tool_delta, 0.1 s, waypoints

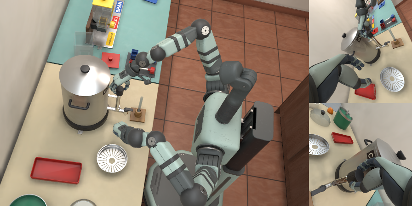R 49 1349 895, 0 100 -1, -93 0 -36, 38, tips 13 14 104, 20 64 105, 6 64 105, -8 33 55. L 67 1271 619, 0 100 0, 55 1 -84, 36, tips 13 -15 105, 20 -63 105, 5 -64 105, -9 -34 56. Base. Camera 1612, 13 84 52, 99 -15 0

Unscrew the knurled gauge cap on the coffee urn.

R501501500500500599501t500500500i500500500m500500500r500500500 L500500500500500500501t500500500i500500500m500500500r500500500 B500500500
